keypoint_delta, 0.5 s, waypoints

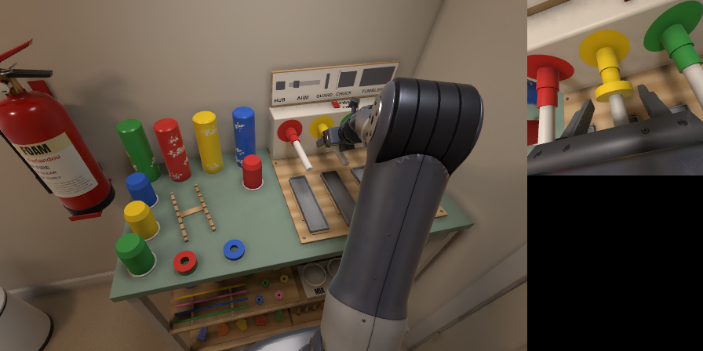R 221 500 674, -14 74 66, 98 -1 21, 73. Base. Head -12 44. Camera 637, 0 70 72, 100 0 0

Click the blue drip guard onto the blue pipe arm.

R501484490496502496505502498
